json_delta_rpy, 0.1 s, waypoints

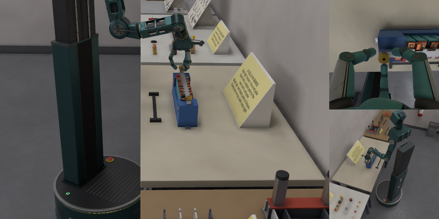R 372 191 140, 0 -1 -100, 1 -100 1, 42, tips 0 -30 152, 25 14 152, -26 15 153. Base. Camera 1209 -1569 856, -42 80 -44, 88 48 3

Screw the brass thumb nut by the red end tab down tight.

{"arm": {"position": {"x": 7.2, "y": 2.2, "z": 0.5}, "rotation": {"roll": 0.5, "pitch": 0.1, "yaw": 25.8}, "thumb": {"thumb_x": 0.0, "thumb_y": -0.5, "thumb_z": 0.0}, "index": {"index_x": 0.5, "index_y": 0.8, "index_z": 0.0}, "middle": {"middle_x": -0.6, "middle_y": 0.2, "middle_z": -0.8}}, "base": {"forward": -0.1, "left": 0.0, "turn_left": 0.0}}
